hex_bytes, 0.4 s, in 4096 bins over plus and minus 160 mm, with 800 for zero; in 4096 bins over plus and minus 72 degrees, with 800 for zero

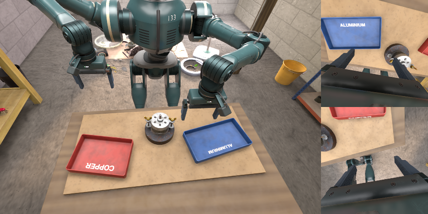R -242 432 465, 0 100 0, -100 0 -7, 110. L 160 450 334, 0 100 0, -100 0 -7, 110. Base. Camera 633, 3 77 64, 100 -4 0

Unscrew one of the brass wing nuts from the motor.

8008008008008008000008008008008008008000008D6663836
